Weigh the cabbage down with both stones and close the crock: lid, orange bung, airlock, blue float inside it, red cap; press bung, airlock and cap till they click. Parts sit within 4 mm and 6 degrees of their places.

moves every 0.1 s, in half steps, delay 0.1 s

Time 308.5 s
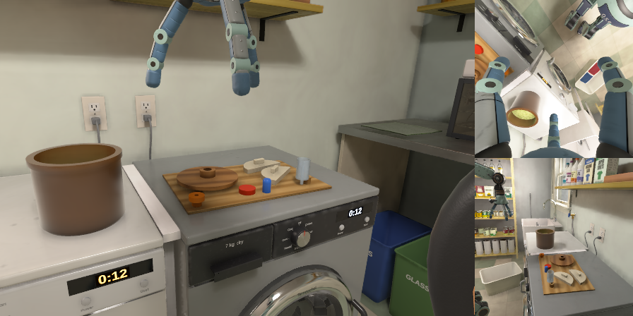C517 R492504349500600500438500421142t500418647i571541647m429541647e526421271

hold
B501499500
B502495500
B504489500
B507484500
B510480500
B511476501
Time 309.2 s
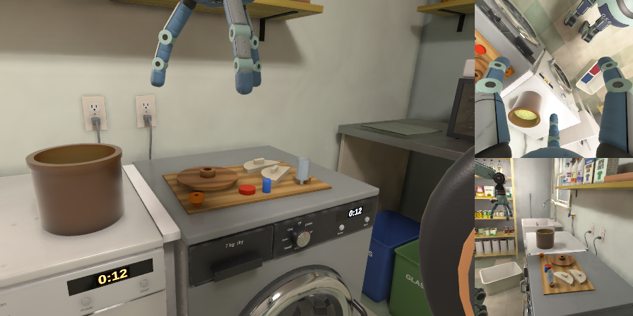C517 R494504352500600500438500421142t500418647i571541647m429541647e528421275

B512472501
B514468501
B515466500
B516465500
B516464500
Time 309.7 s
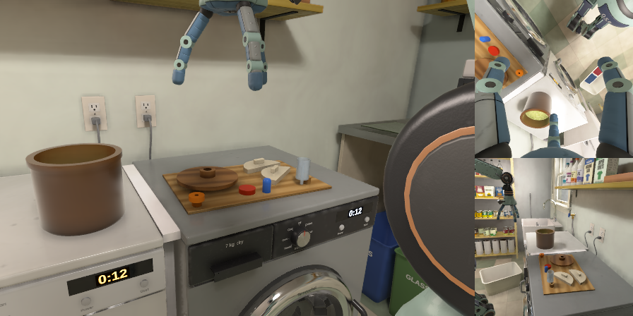C517 R498504369500600500439500421142t500418647i571541647m429541647e532421292

B516463501
B516464501
B516466501
B515468500
B513470500
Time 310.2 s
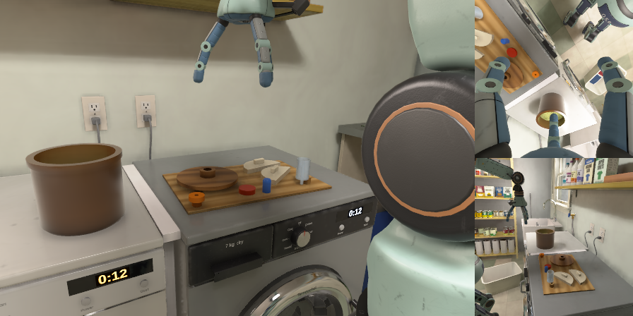C517 R502504391500600500439500421142t500418647i571541647m429541647e537421313

B511473500
B510477501
B508482501
B506487500
B504492500
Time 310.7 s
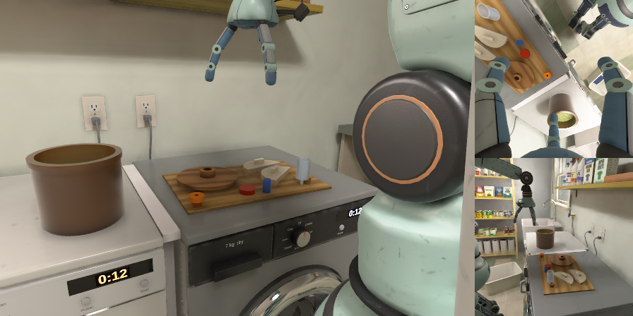C517 R506504405500600500439500421142t500418647i571541647m429541647e540421328

hold
hold
hold
R502504506t500512500i490494500m510494500
R504508514
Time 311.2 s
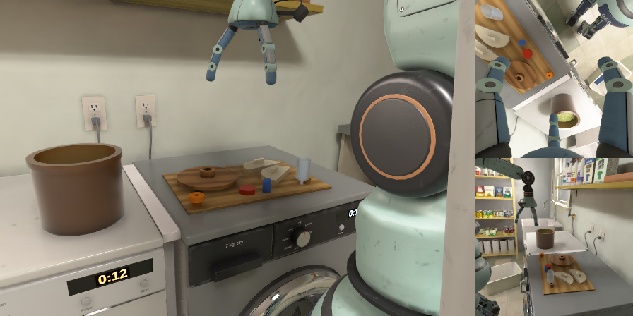C517 R506504407500600500439500421142t500418647i571541647m429541647e541421330

R503514522500502500500t500511499i491495499m509495499
R505516528t500507499i491495499m509495499
R507522536500502500500t500506500i490495500m510495500
R507526542500504500500t500505500i490494500m510494500
R509528546500504500500t500506500i489494500m511494500
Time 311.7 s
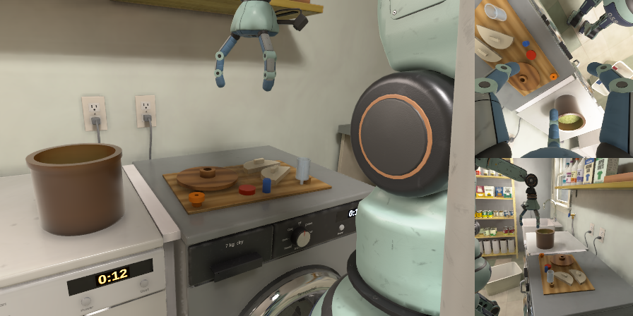C517 R507508413500600500438500422113t500434646i555532646m445532646e538421336

R509528548502504500500t500507500i490494500m510494500
R509530548502504500500t500508500i490494500m510494500
R509530548500504500500t500508500i490494500m510494500
R511530550500504500500t500508500i490494500m510494500
R509530550502506500500t500509500i490494500m510494500
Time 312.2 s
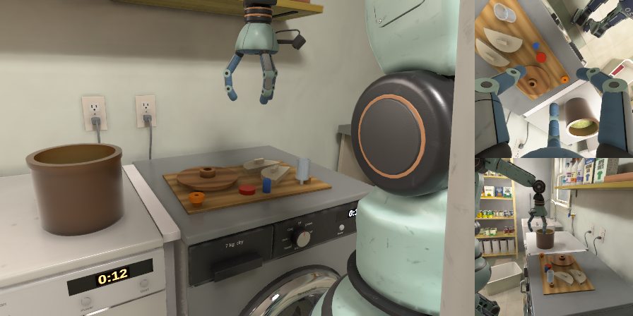C517 R510516427500600499435499424083t500445647i540523647m460523647e534424349

R509530548t500510500i490494500m510494500
R509530548500504500500t500512500i489494500m511494500
R509530550500506500500t500512500i489494500m511494500
R511530550502506500500t500512500i495497500m505497500
R511530548502504500500t500512500i495497500m505497500
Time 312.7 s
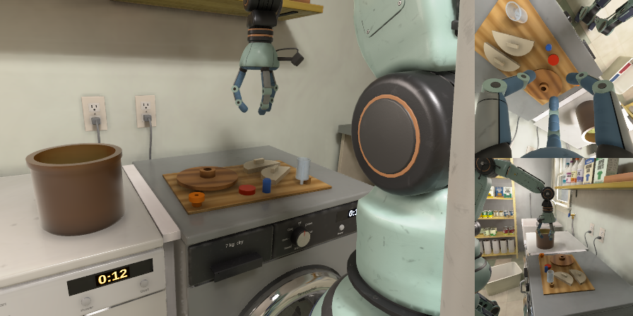C517 R512524440500600499431499427049t500461647i525515647m475515647e532429362

R509530548502504500500t500512500
R509530550500506500500t500506498i489494496m511494496
R509528550500506500500t500504500i499499500m501499500
R509530550502504500500t500508498i490494496m510494496
R509530548502504500500t500516494i483490490m517490490
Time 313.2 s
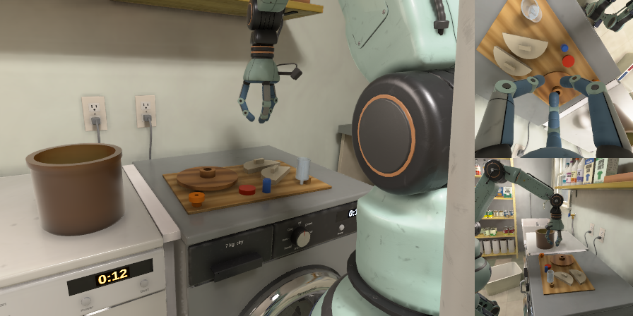C517 R515532454500600499428499431026t500475646i516510645m484510645e531437375

R511530548502506500500t500500501i504502501m496502501
R511530550502506500500
R509530550500504500500
R509530550500504500500
R509530548502506500500
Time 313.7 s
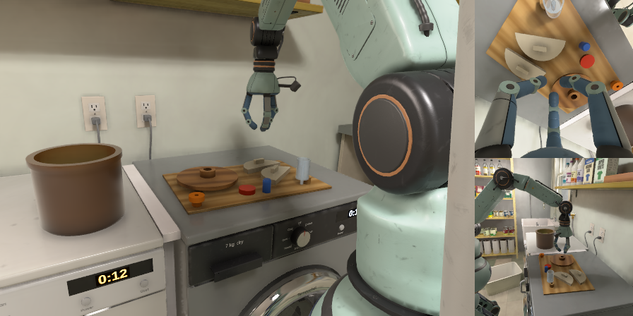C517 R517540467500600500425499434027t500478646i518510646m482510646e531446388

R509530548
R511530548500504500500
R511530550500504500500
R509532550502504500500
R509532548502504500500
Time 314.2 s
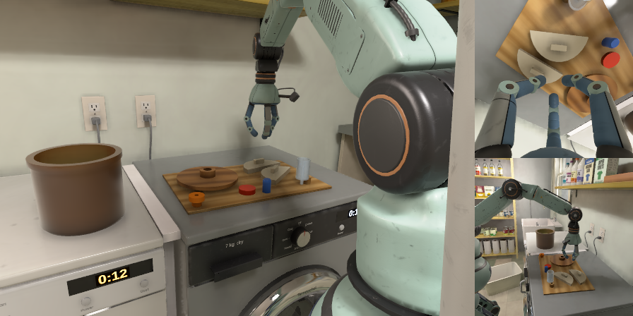C517 R520549481500600499422499437030t500477647i520511646m480511646e532459400

R509532544500504500500
R507534538500504500500
R505532530502504500500
R503530522
R502524512
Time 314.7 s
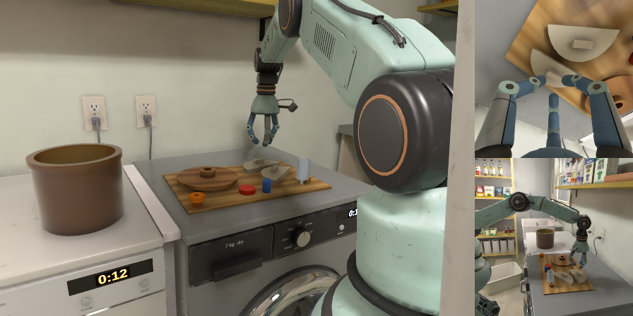C517 R522558492500600500420499440030t500477647i520511646m480511646e533473409

R502518504
R502508502500502500500
R500502500
hold
hold
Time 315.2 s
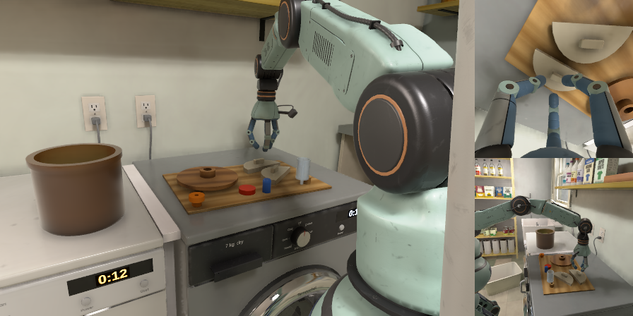C517 R522562494500600500419500441030t500477647i520511646m480511646e533477411

R498508500
R496516502
R496522502
R496522502
R496526500500498498500
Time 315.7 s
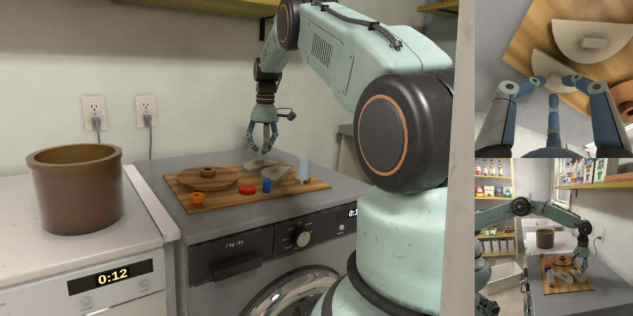C517 R522564494500600500419500441030t500477647i520511646m480511646e533478411

R498530500
R498530500500500500500
R498524500
R500514500
hold
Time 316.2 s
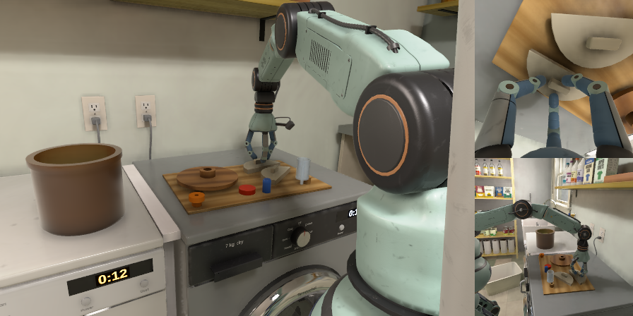C517 R521572494500600500420500441030t500477647i520511646m480511646e532482412

hold
hold
Rt500505500i496498501m504498501
hold
Rt500506500i496498500m504498500
Rt500505500i495497500m505497500
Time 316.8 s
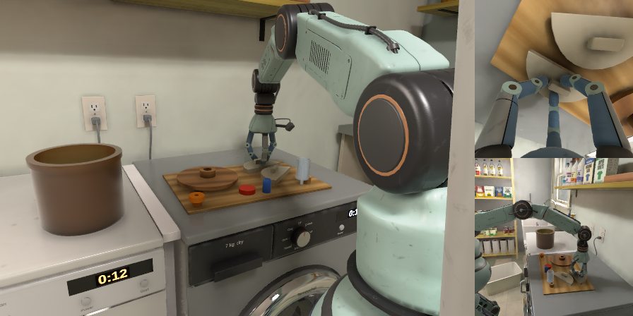C517 R521572494500600500420500441024t500481647i518510647m482510647e532482412

Rt500505500i495497500m505497500
Rt500505500i495497500m505497500
Rt500500499i494497499m506497499
Rt500506497i491495496m509495496
Rt500518490i477487485m522487485
Rt500529482i467481471m533481471
